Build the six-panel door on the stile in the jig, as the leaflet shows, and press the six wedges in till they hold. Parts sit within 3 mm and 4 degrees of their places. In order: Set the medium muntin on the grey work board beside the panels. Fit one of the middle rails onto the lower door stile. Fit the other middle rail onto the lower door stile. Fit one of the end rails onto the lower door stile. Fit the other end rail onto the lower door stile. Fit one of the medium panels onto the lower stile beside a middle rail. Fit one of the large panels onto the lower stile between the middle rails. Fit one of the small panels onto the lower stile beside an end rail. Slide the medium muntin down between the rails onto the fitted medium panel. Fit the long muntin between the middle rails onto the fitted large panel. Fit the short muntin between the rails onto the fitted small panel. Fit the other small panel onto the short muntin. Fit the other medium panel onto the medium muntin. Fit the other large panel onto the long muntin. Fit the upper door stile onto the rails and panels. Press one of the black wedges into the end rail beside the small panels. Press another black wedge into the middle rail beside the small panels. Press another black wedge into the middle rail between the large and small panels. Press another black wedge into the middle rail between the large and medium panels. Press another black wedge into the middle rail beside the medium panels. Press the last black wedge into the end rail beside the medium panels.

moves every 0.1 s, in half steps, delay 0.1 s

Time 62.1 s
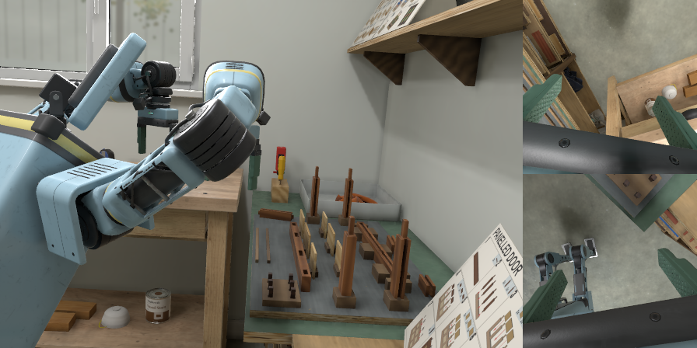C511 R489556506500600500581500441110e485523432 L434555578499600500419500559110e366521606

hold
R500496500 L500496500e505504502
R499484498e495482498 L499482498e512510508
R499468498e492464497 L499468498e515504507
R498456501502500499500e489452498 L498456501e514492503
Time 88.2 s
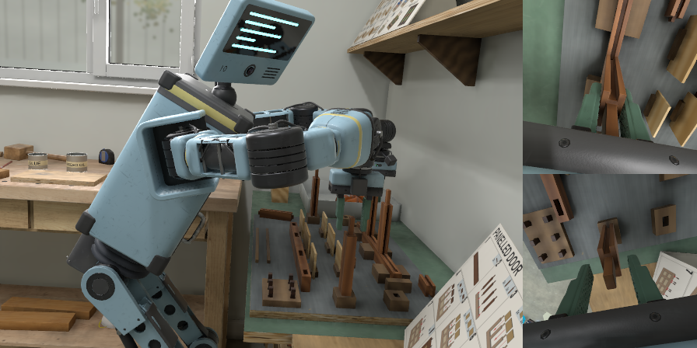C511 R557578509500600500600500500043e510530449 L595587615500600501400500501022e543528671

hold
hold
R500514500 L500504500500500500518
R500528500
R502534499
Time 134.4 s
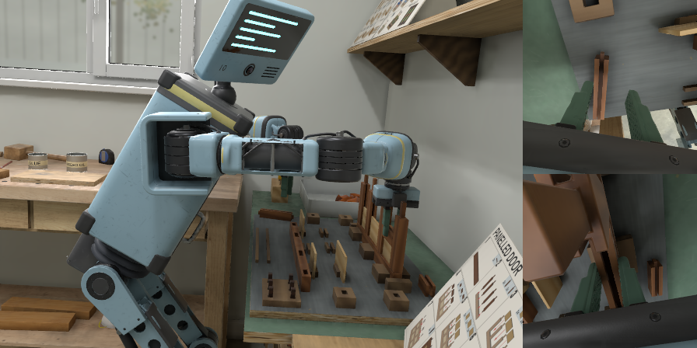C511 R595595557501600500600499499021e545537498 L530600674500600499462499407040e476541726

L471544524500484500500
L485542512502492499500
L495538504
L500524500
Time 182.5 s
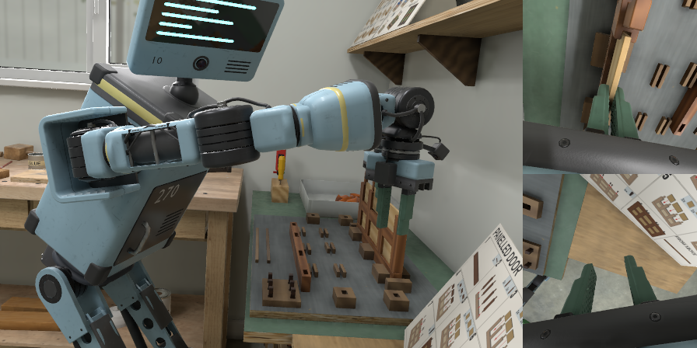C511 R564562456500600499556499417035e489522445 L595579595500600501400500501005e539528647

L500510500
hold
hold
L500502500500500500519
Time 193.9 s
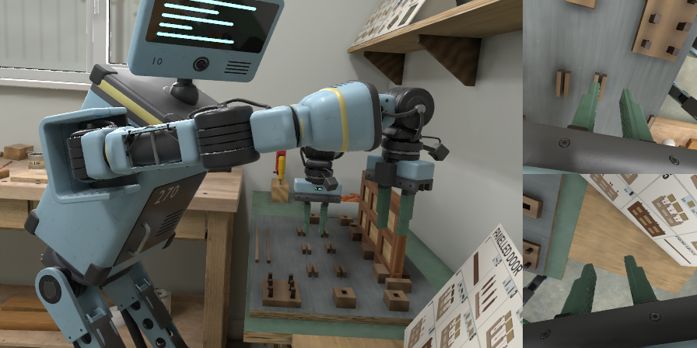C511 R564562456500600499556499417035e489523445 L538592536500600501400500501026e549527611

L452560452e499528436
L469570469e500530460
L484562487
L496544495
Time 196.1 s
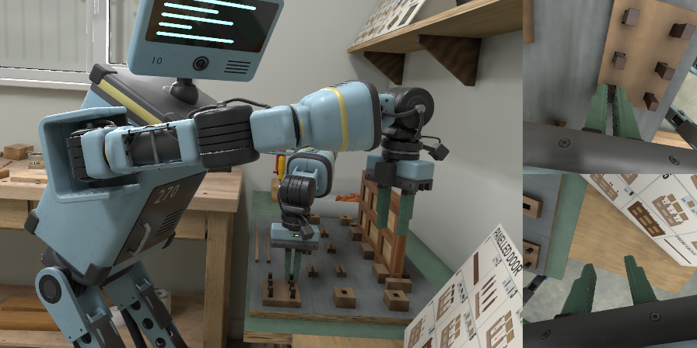C511 R563562456500600499556499417035e489522445 L527616525500600501400500501009e549540595

L501462502
L507446512
L517442528
L532448552
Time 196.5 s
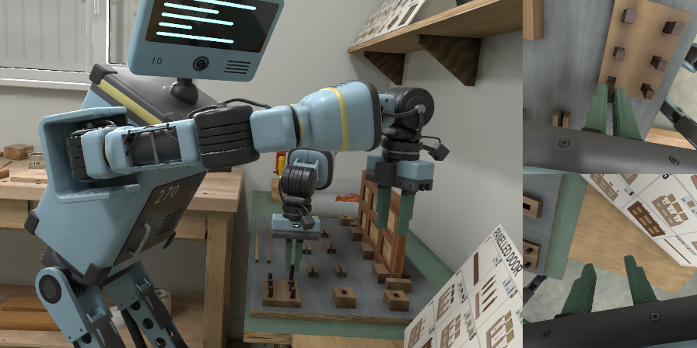C511 R563562456500600499556499417035e489522445 L528609526500600501400500501009e549536598

L545458575500500500500e500470590
L549462584
L550462586
L550464588
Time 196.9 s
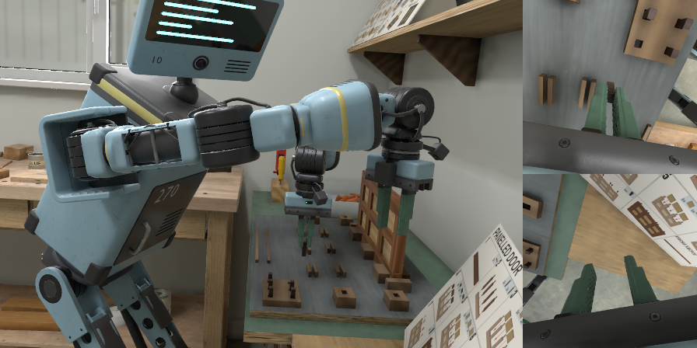C511 R564562456500600499556499417035e489522445 L537599541500600500400500501009e549530615

L552462587
L550462586
L551460585e466488581
L551462585e464486575
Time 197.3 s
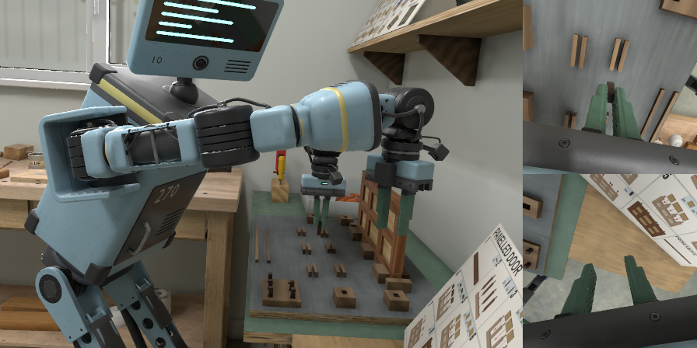C511 R564562456500600499556499417035e489522445 L548590560500600500400500501009e544528636

L550462586
L550462588
L551460585
L551464585
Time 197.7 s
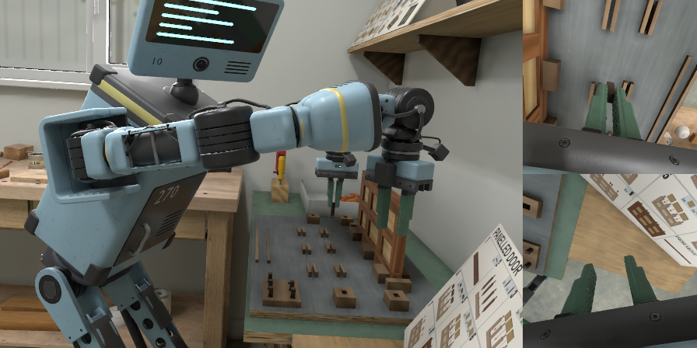C511 R564562456500600499556499417035e489523445 L559581579500600500400500501009e536527652

L551462585
L551462585e470494535
L550462586
L550460586
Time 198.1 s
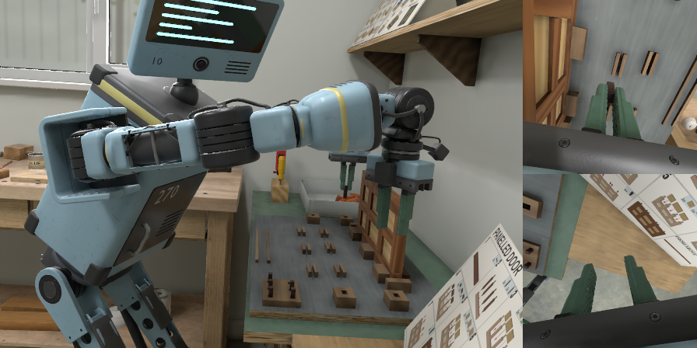C511 R564562456500600499556499417035e489523445 L571573598499600500400499501009e529527662

L550462586
L551462585
L551462585
L551462585
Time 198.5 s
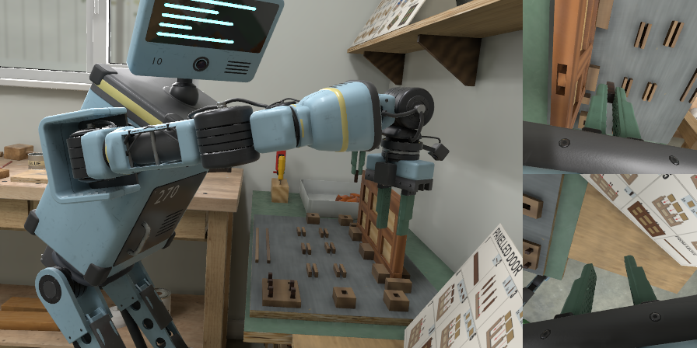C511 R563562456500600499556499417035e489523445 L582565617499600500400499501009e525527666

L548464582
L542472572e503484492
L536486557
L524506536
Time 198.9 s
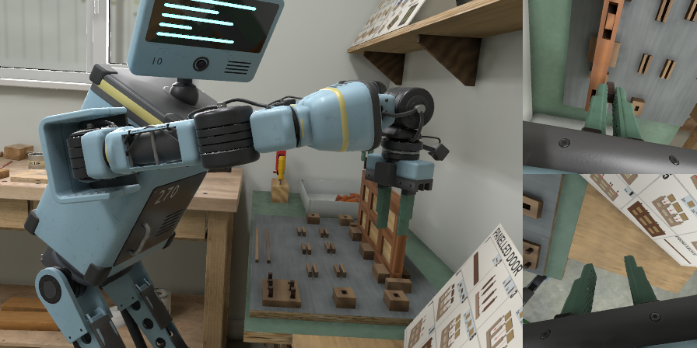C511 R564562456500600499556499417035e489523445 L592557635499600500400499501009e526525665

L511524517
L504518505
hold
hold
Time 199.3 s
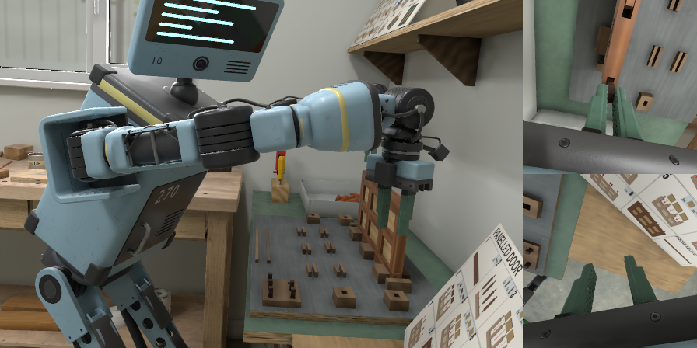C511 R564562456500600499556499417035e489523445 L596560640499600500400499501009e526525665

L500502500
hold
L500508500
L499514498
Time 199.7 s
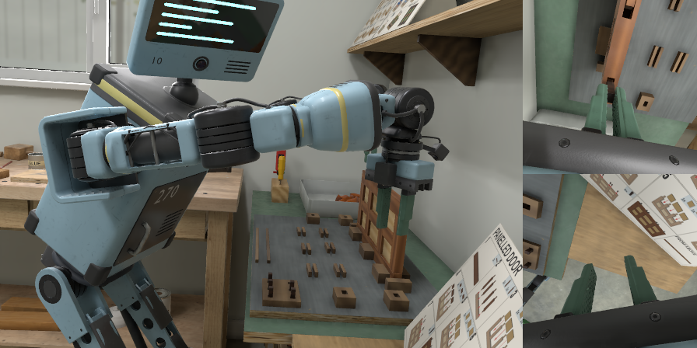C511 R564562456500600499556499417035e489522445 L596560640500600500400500501009e526526665

L499520498
L500522500
L500524500
L500524500
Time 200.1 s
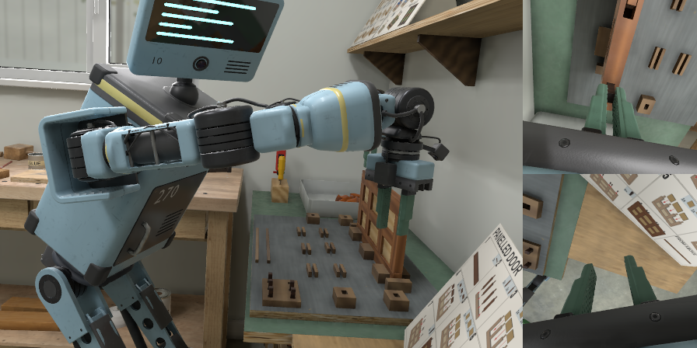C511 R564562456500600499556499417035e489522445 L595564640500600500400499501009e526527666

L500524500
L500524500
L502526499
hold
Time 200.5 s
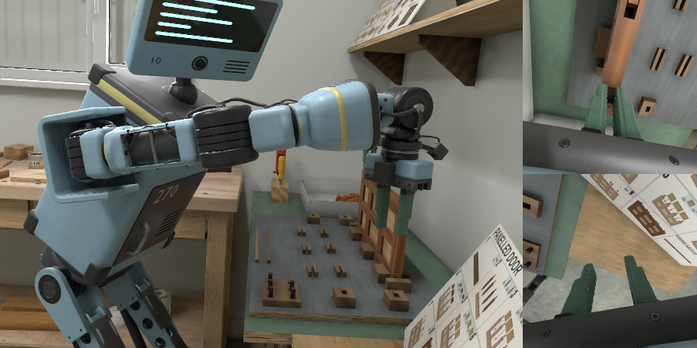C511 R563562456500600499556499417035e489522445 L595567640500600500400500501009e525528667

hold
hold
L501508502
L500500500
L500496500
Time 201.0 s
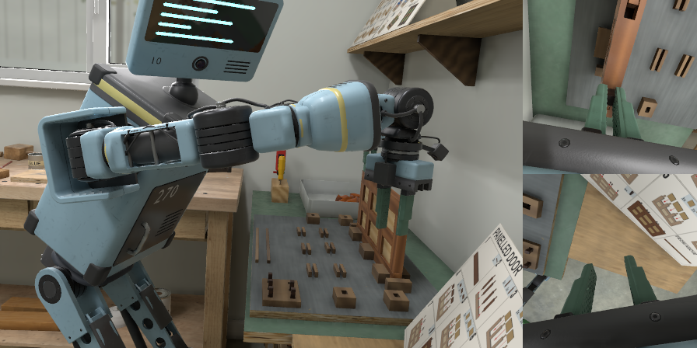C511 R563562456500600499556499417035e489523445 L595567640500600500400500501009e525529667

L500496500
L500496500
hold
hold
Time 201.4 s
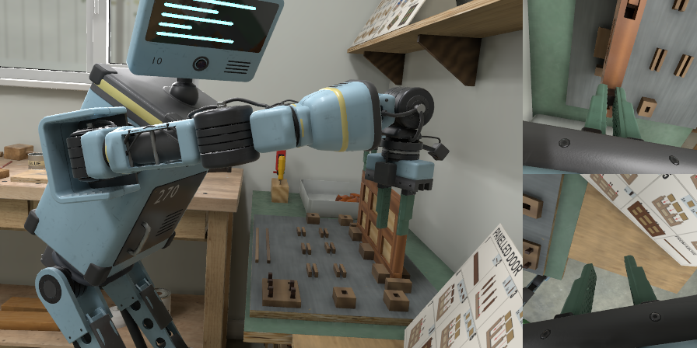C511 R563562456500600499556499417035e489522445 L595567640500600500400500501009e525528666

L500502500
L500504500500500500517
L500504500
hold
hold
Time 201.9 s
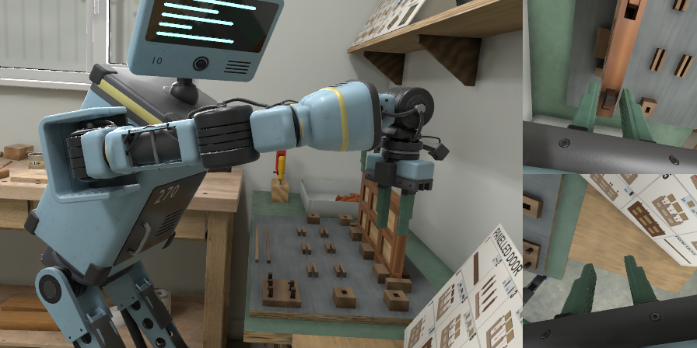C511 R563562456500600499556499417035e489522445 L595567640500600500400500501026e525529666

L500498500
L500482500
L499464498
L492462486
L484472470
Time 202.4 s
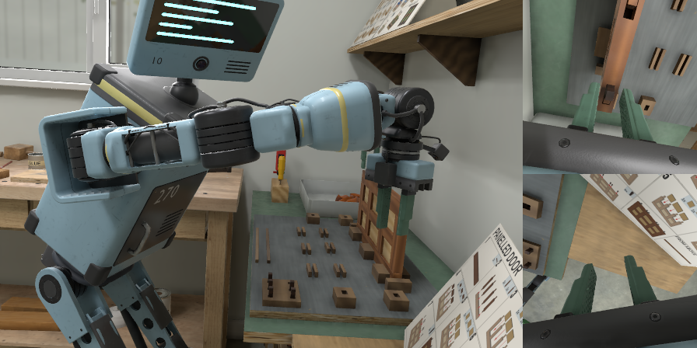C511 R564562456500600499556499417035e489522445 L595564640500600500400500501026e526527666

L472496449
L463516431e495498504
L457528420
L455530414
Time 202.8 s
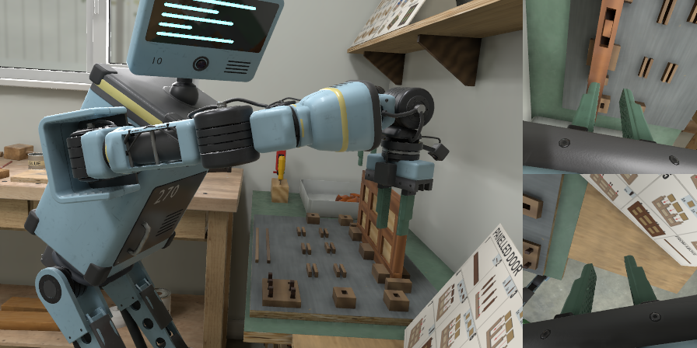C511 R564562456500600499556499417035e489523445 L590562629500600501400500501026e525526666

L452532411
L452532411
L453532411
L453532411e521494475
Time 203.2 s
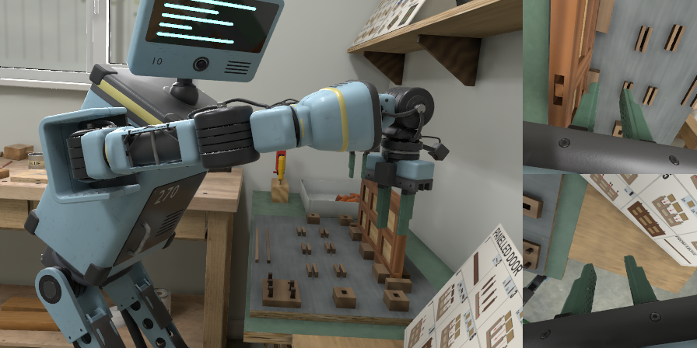C511 R563562456500600499556499417035e489523445 L579569610500600501400500501026e527528664

L452532411e523488470
L452532411
L452532413
L454532413
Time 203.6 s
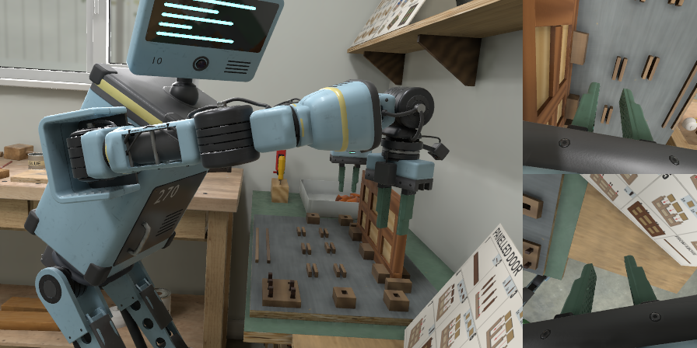C511 R563562456500600499556499417035e489522445 L568576590500600501400500501026e532526658

L453532411
L452532411e533496440
L452532411e532492432
L452530411
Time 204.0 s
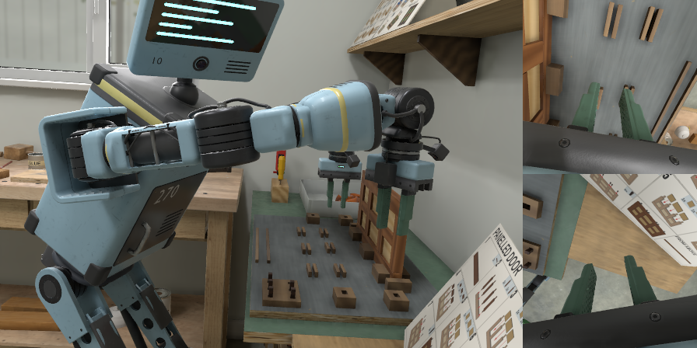C511 R564562456500600499556499417035e489523445 L558583571500600501400500501026e540526645

L454530413
L453532411
L452532411
L452532411e517508408
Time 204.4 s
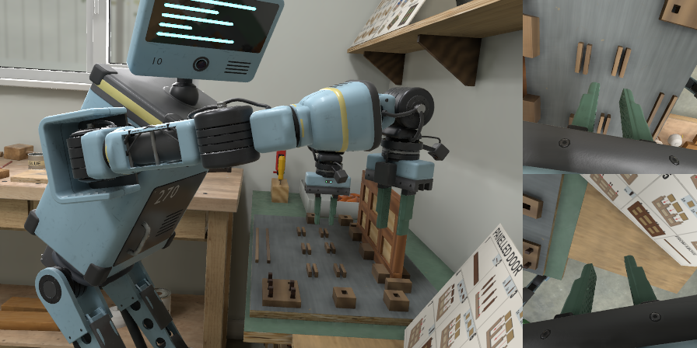C511 R564562456500600499556499417035e489523445 L547590551500600501400500501026e547526627

L452532413e510506408
L452532413
L452530413
L453534415
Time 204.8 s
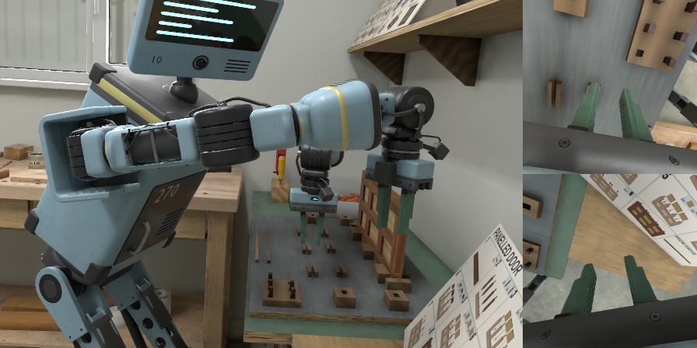C511 R564562456500600499556499417035e489522445 L537597532500600501400500501026e549528606

L462538427
L472544449
L484544474
L495538491
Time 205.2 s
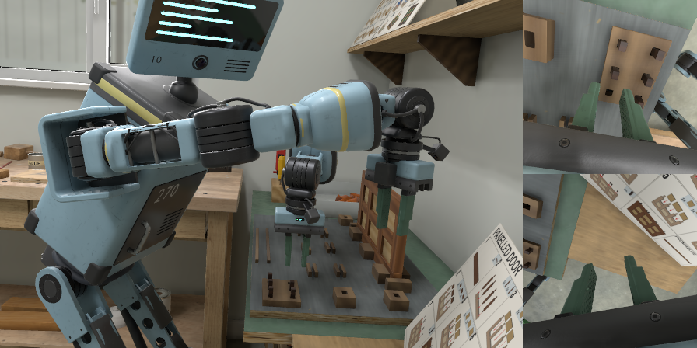C511 R563562456500600499556499417035e489522445 L528606516500600501400500501026e547534589

L500524500
L500508500
hold
hold
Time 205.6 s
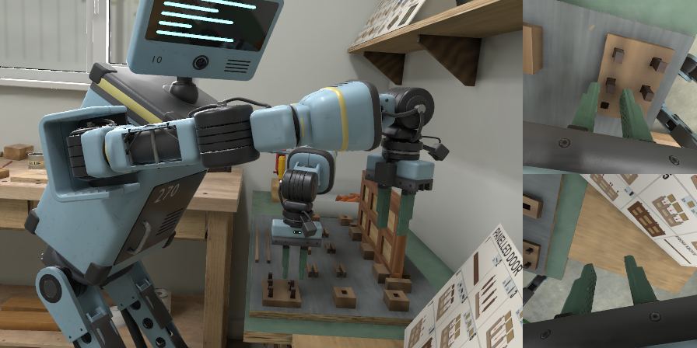C511 R563562456500600499556499417035e489522445 L527611515500600501400500501026e547538587

L500510500
L500520500e500504494
L500522500
L500518500500500500474
L500512500
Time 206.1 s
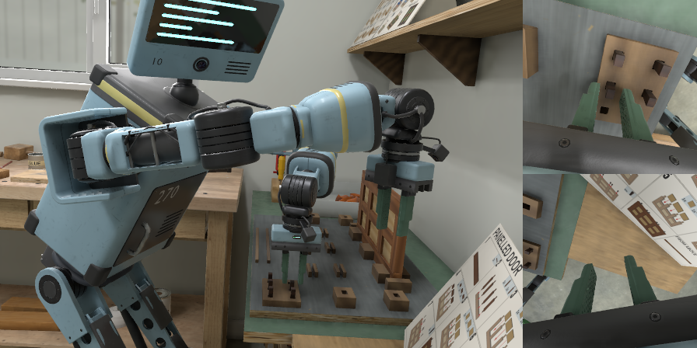C511 R563562456500600499556499417035e489523445 L527615515500600501400500501026e547539586

L500508500
hold
hold
hold
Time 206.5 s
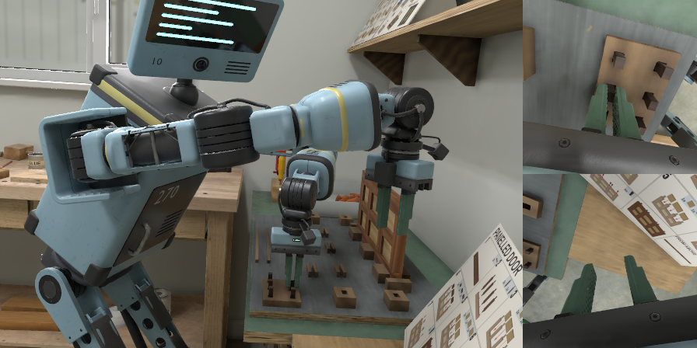C511 R563562456500600499556499417035e489523445 L527616515500600500400500501009e547539586

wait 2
L500500500
L500486500
L501466502
L506450511
L516444524
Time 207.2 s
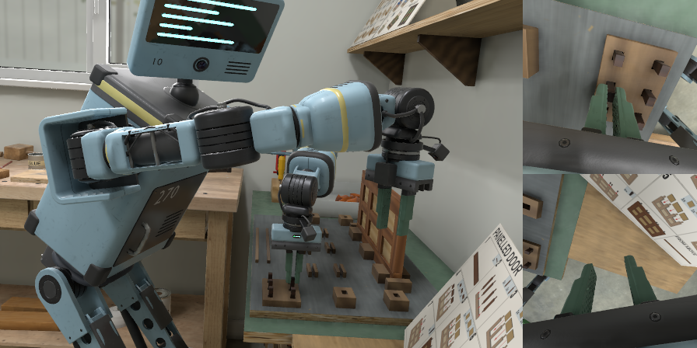C511 R564562456500600499556499417035e489523445 L527612515500600500400500501009e547538587

L530448544
L544456565
L550460575
L551460579e501472587
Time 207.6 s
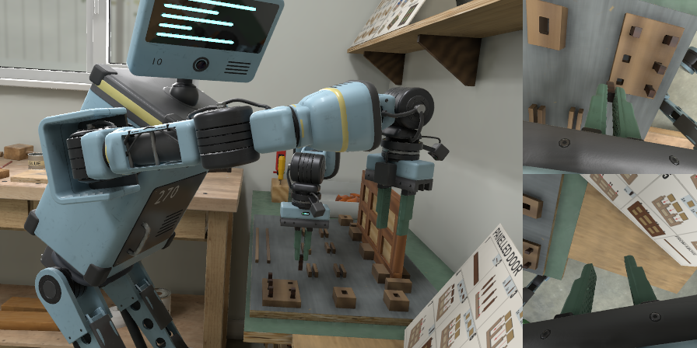C511 R563562456500600499556499417035e489523445 L533601524500600500400500501009e549532598

L551462579
L551462579
L551462579
L551462579
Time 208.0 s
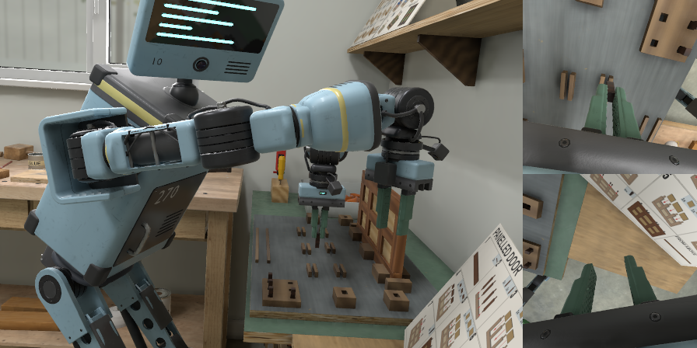C511 R563562456500600499556499417035e489523445 L545592542500600500400500501009e548527618

L551462579
L551460579e477486569
L553460578
L553462578
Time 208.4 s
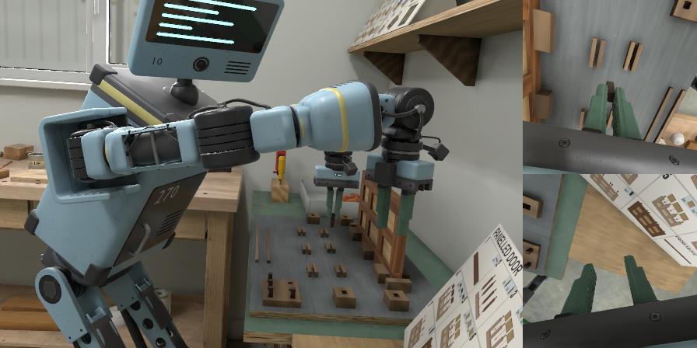C511 R563562456500600499556499417035e489522445 L556584559499600500400499501009e544525635

L551464579
L551460579
L551460577
L551462577e477490534
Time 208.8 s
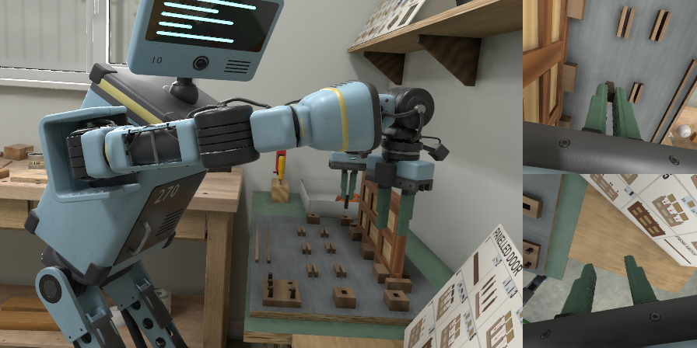C511 R564562456500600499556499417035e489522445 L568575577499600500400499501009e538524648

L551462579
L551460579
L551460579
L551462579
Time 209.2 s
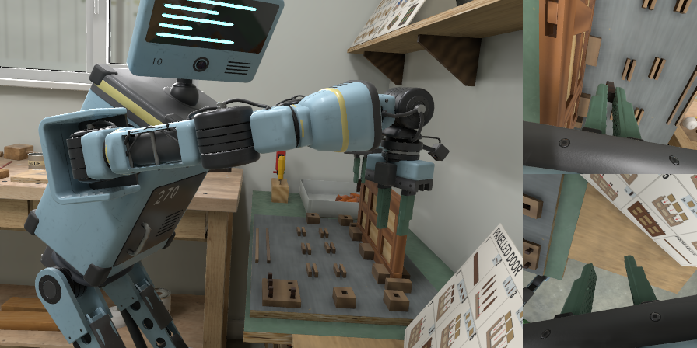C511 R564562456500600499556499417035e489523445 L579566594499600500400499501009e534523655

L551462577
L550464575
L542474565
L532488550e499488498
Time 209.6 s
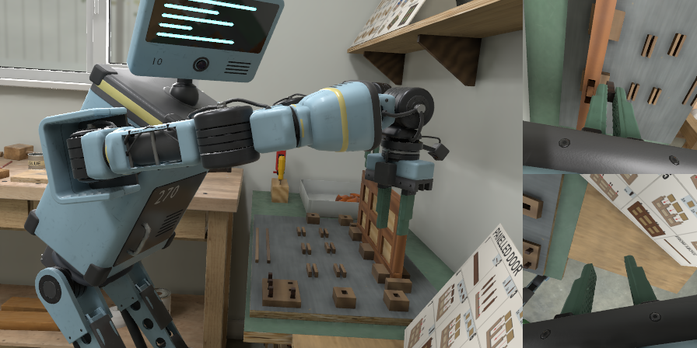C511 R564562456500600499556499417035e489523445 L590558611499600500400499501009e532523657

L522508530e498494501
L511522513e498508505
L504520505
hold
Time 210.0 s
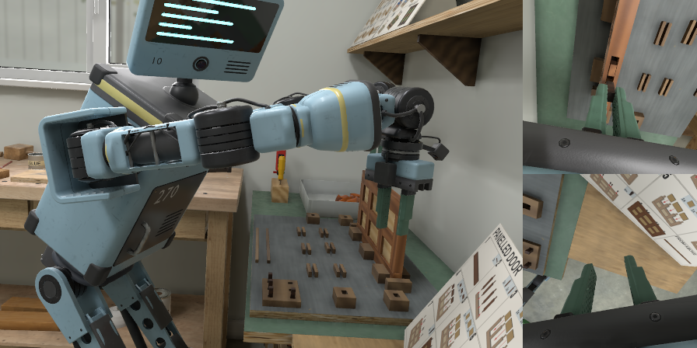C511 R563562456500600499556499417035e489523445 L595559619499600500400499501009e532522657

hold
hold
L499506498
L499514498
L500520500
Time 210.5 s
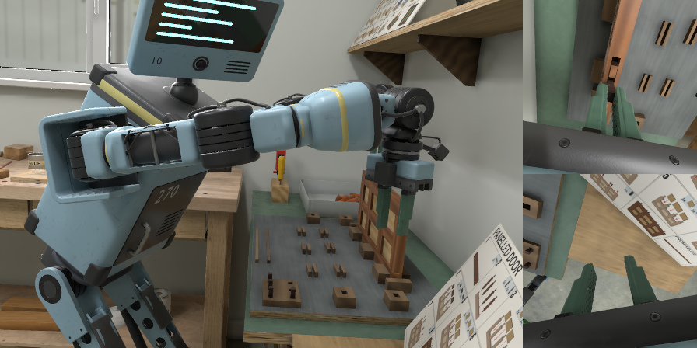C511 R563562456500600499556499417035e489523445 L595560619500600500400500501009e532523658

L498524501
L500524500
L500522500500498500500
L500520500
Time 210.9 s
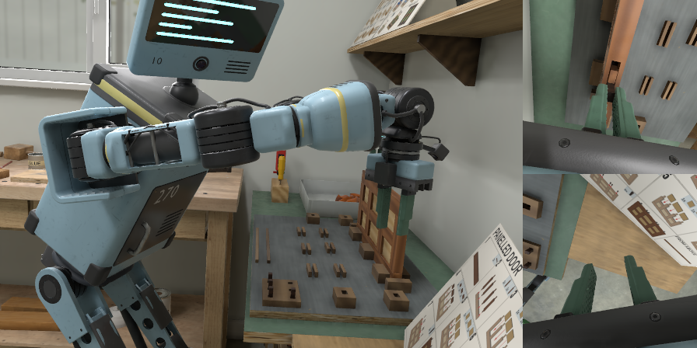C511 R563562456500600499556499417035e489523445 L595565619499600500400499501009e531525658

L500524500
L501526502
hold
hold
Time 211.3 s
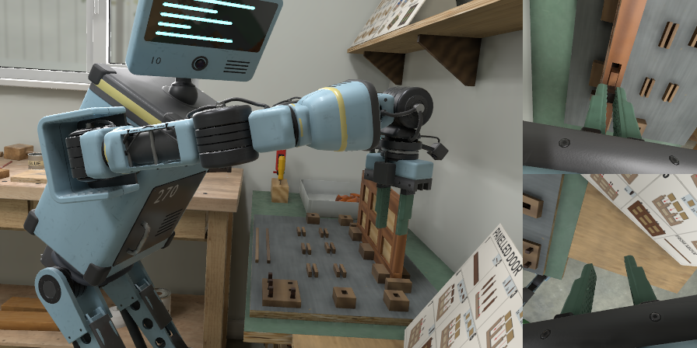C511 R563562456500600499556499417035e489523445 L595566619500600500400500501009e531526659

hold
L500506500
L500498500
L500494500
hold
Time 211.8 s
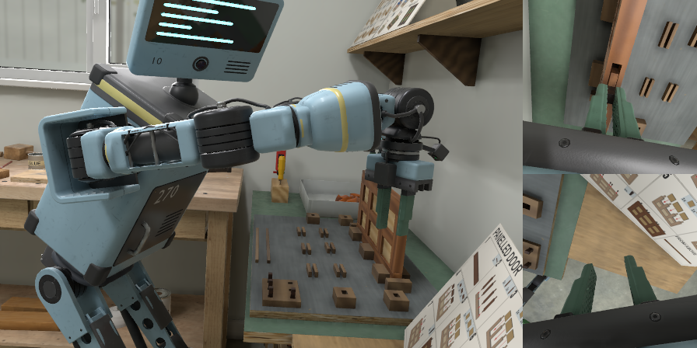C511 R564562456500600499556499417035e489523445 L595567618499600500400499501009e531526659

hold
hold
hold
L500502500
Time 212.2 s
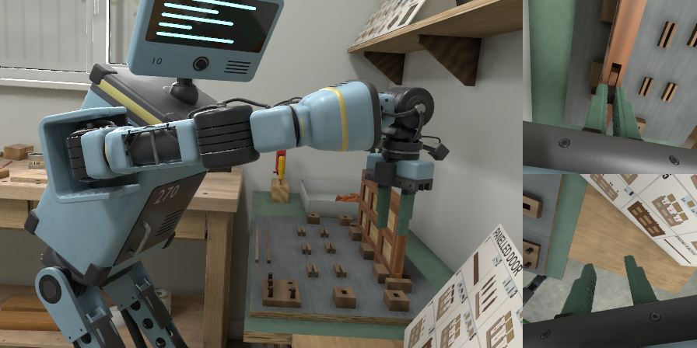C511 R564562456500600499556499417035e489522445 L595566618499600500400499500009e531526659

L500504500500500500517
hold
hold
hold
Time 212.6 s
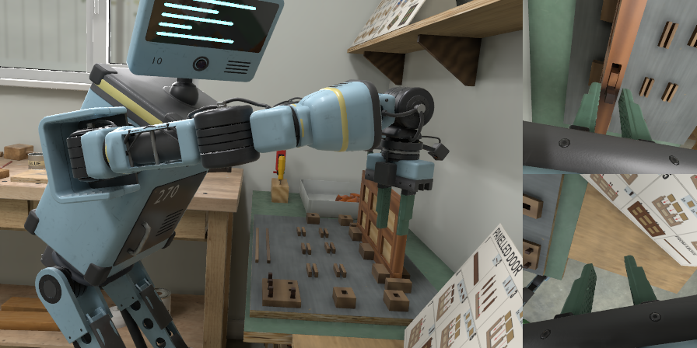C511 R563562456500600499556499417035e489522445 L595566618499600500400499500026e531526659

L500498500
L500482500
L499464498
L492462486
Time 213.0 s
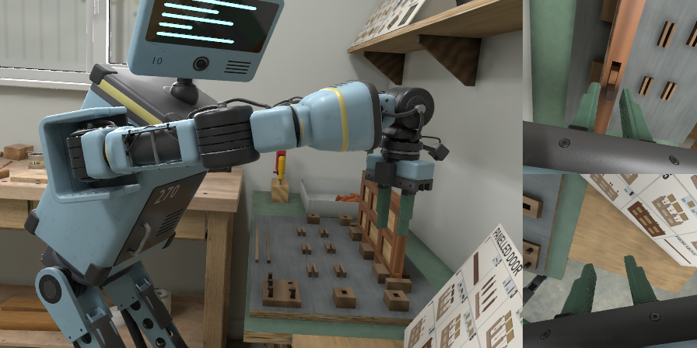C511 R564562456500600499556499417035e489523445 L595564619499600500400499501026e532525658

L482474470
L470498449
L459520432e504498494
L453532420e505498492
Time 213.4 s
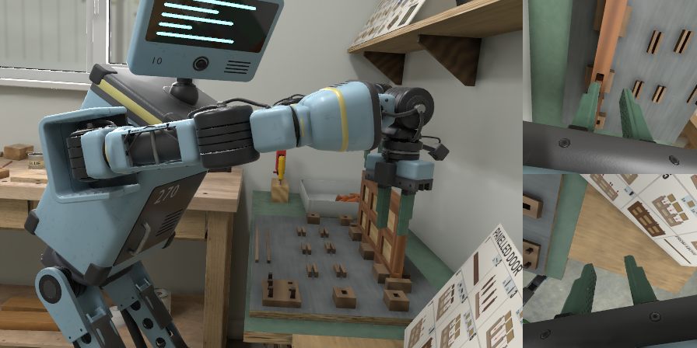C511 R563562456500600499556499417035e489522445 L590561610500600500400500501026e532523657

L450534414
L448534413
L448534413
L449534415
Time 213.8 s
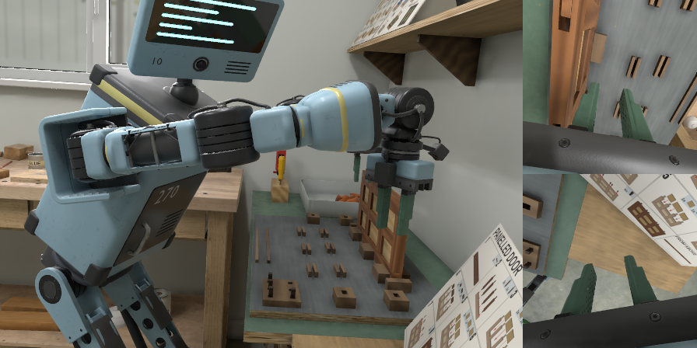C511 R563562456500600499556499417035e489523445 L579568591500600501400500500026e534524654

L449536415e522496462
L450534412
L450534412
L448536413
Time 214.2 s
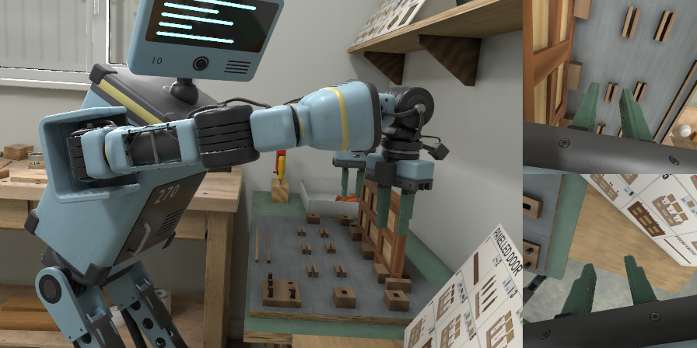C511 R563562456500600499556499417035e489522445 L567576572500600501400500500026e539523645

L449534415
L449534415e523496429
L448534413
L448534413
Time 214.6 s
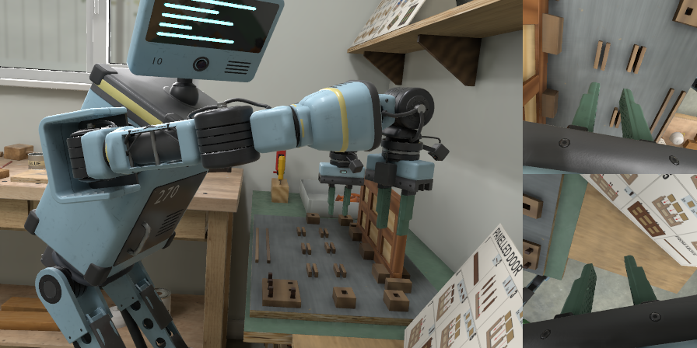C511 R564562456500600499556499417035e489523445 L556584553500600501400500500026e545524631

L449534415
L450534414
L450536412
L448534413
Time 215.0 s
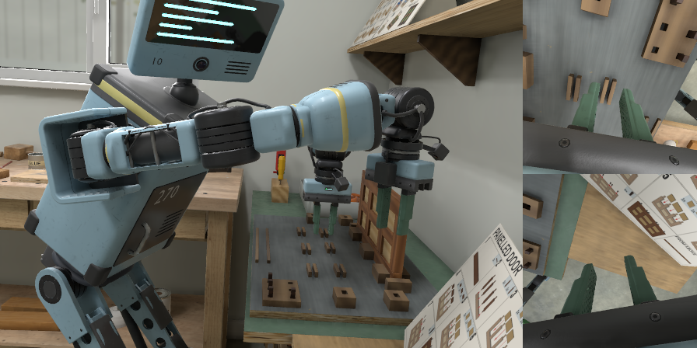C511 R564562456500600499556499417035e489523445 L544591534500600501400500500026e549526612

L448534413e494512404
L448534413e488512406
L449536417e484518412
L457542431
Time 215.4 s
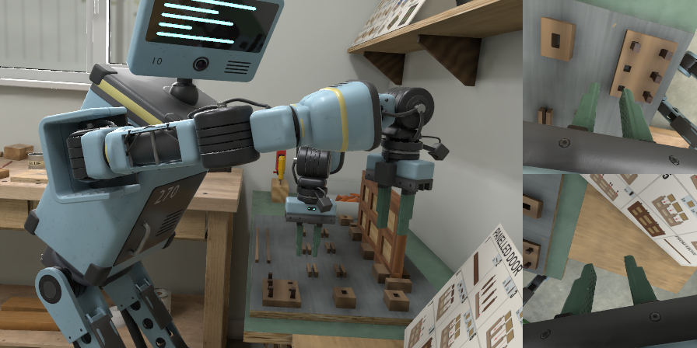C511 R563562456500600499556499417035e489523445 L533599515500600501400500500026e547529591

L468548448
L485546471
L495540491
L500522500
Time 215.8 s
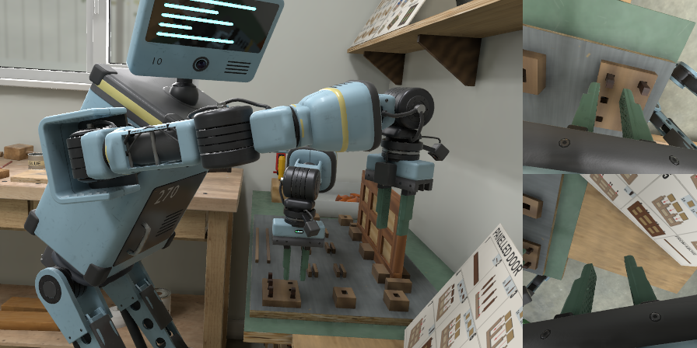C511 R563562456500600499556499417035e489523445 L527609505500600501400500501026e544535578

hold
hold
L502512499500502500500
L502522499
